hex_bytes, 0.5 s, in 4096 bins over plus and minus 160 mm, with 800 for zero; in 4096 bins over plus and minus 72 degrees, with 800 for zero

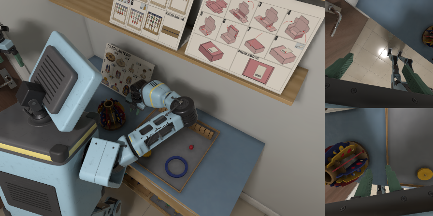R -155 975 805, -21 97 10, 87 23 -43, 30. L -748 694 889, -1 100 0, 97 1 -26, 110. Base. Camera 1157, 0 76 65, 100 0 0

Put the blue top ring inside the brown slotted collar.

6D0D9489390F8354C3BB1800800800800800800000800800800
